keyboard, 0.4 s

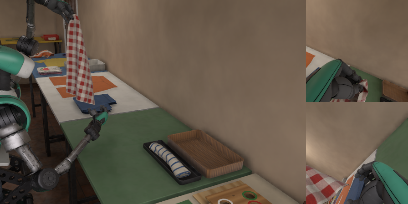R -302 621 1612, -54 -16 82, 83 0 55, 54, tips 15 12 125, 21 81 126, 4 81 125, -12 81 122, -28 84 109. L -407 134 1634, 67 65 -37, -46 -4 -89, 0, tips 16 -43 125, 25 -51 126, 5 -45 124, -13 -47 122, -28 -49 109. Base. Camera 768, 1 33 94, 100 -3 0

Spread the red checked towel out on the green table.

R> a5 r29 w6 i3 e1 j2 x1
